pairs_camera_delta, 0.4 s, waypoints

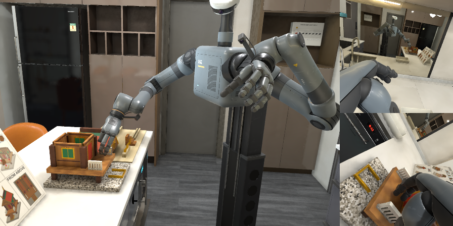R -279 152 1180, -39 89 23, -5 23 -97, 72, tips 17 3 124, 28 91 125, 6 91 125, -13 40 66. L 163 -45 676, -73 68 -8, -23 -14 96, 96, tips 17 13 122, 29 -106 123, 6 -107 125, -18 -107 121. Base. Camera 1493, 3 -96 -27

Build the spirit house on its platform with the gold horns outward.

R: position x=+1 y=-14 z=-2 grip=+1 thumb thumb_x=+0 thumb_y=-1 thumb_z=+0 index index_x=+0 index_y=+0 index_z=+0 middle middle_x=+0 middle_y=+0 middle_z=+0 ring ring_x=+0 ring_y=+0 ring_z=+0 | L: position x=+0 y=+0 z=+0
